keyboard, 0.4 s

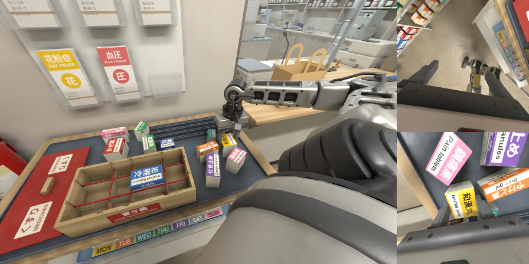R 116 402 417, 0 100 0, -98 0 -22, 56. L -422 271 -163, 0 100 0, 56 0 83, 110. Base. Head -46 41. Camera 467, 0 65 76, 100 0 0

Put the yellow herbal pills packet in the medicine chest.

R> r18 x4
